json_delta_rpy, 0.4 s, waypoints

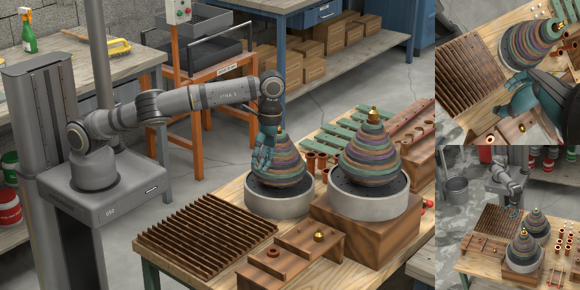R 516 206 221, 14 -69 -71, -14 70 -70, 45, tips 12 11 104, 18 68 105, 4 69 105. Base. Camera 1501 -949 1089, -62 63 -47, 73 68 -4

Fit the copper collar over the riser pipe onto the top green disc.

{"arm": {"position": {"x": 49.9, "y": -52.8, "z": -20.7}, "rotation": {"roll": 12.6, "pitch": 2.3, "yaw": -27.8}, "thumb": {"thumb_x": 0.1, "thumb_y": 0.0, "thumb_z": 0.0}, "index": {"index_x": 0.1, "index_y": 0.1, "index_z": 0.0}, "middle": {"middle_x": 0.0, "middle_y": 0.1, "middle_z": 0.0}}, "base": {"forward": 0.1, "left": -0.1, "turn_left": 0.0}}
